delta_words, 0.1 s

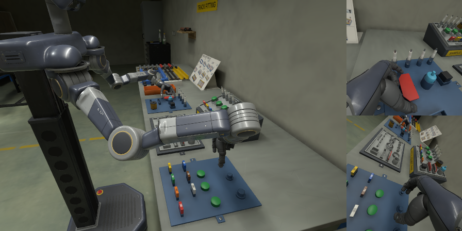R 153 418 482, 0 100 0, 4 0 100, 58, tips 15 10 125, 24 83 125, 6 83 125, -10 41 66, -21 39 60. L -44 517 1284, 15 71 -69, -98 0 -22, 60, tips 15 4 124, 15 -97 125, 6 -43 74, -10 -40 66, -21 -39 60. Base. Camera 544, -1 47 88, 100 1 0

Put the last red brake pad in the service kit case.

R right 0 open 1t500500500i500500500m500500500r500500499l500500500 L away 1 tipaway 0 close 2t500496500i500503500m500500499r500500500l500500500
